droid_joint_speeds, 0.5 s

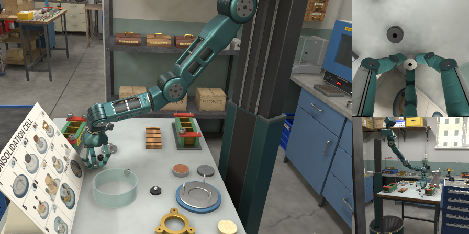R joints 16 31 47 -41 -73 -91, 514 -193 864, 0 0 -100, 7 100 0, 23, tips 0 -20 153, 17 10 153, -17 10 153. Torso joints 824. Base. Camera 852 769 1538, -53 -73 -42, -82 56 7

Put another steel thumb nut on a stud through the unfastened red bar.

[0.00, 0.00, 0.00, 0.00, 0.00, 0.00, 0.96, 0.000, 0.021, -0.007, -0.024, -0.015, -0.012, 0.025, -0.015, -0.012, 0.000, 0.000, 0.000, 0.000]
